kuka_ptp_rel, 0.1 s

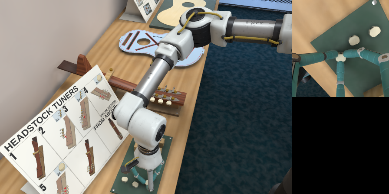R joints 83 11 -107 89 -98 72 -41, 431 91 864, 0 0 -100, 52 -85 0, 13, tips 0 -11 199, 11 7 199, -11 7 199. Torso joints 442. Base. Camera 274 485 1668, 28 -67 -69, -92 -38 0

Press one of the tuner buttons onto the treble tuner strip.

PTP_REL {A1 1.57, A2 2.41, A3 0.65, A4 1.97, A5 1.16, A6 0.83, A7 -1.86}
GRIP(0.3)
